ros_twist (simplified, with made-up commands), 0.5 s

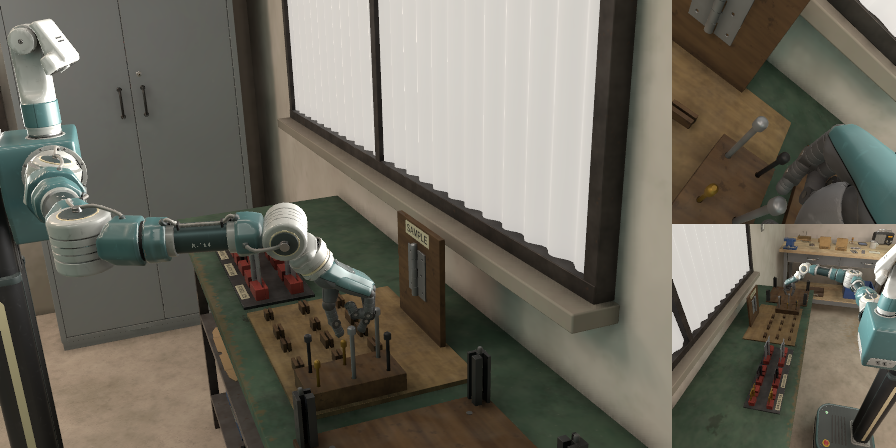R 523 -601 924, -1 0 -100, 100 1 -1, 13, tips 15 27 125, 15 66 126, 6 43 74, -9 40 66, -21 39 60. Base. Camera 187 -1647 1490, 28 90 -33, 95 -31 -6

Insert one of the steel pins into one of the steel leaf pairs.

twist: {linear: {x: 0.000, y: 0.000, z: -0.001}, angular: {x: 0.00, y: 0.00, z: 0.00}}
gripper: {position: 0.003}
thumb: {thumb_x: 0.000, thumb_y: 0.014, thumb_z: 0.000}
index: {index_x: 0.001, index_y: -0.012, index_z: -0.001}
middle: {middle_x: 0.000, middle_y: 0.000, middle_z: 0.000}
ring: {ring_x: 0.000, ring_y: 0.000, ring_z: 0.000}
little: {little_x: 0.000, little_y: 0.000, little_z: 0.000}
cmd_vel: {linear: {x: 0.000, y: 0.000}, angular: {z: 0.000}}
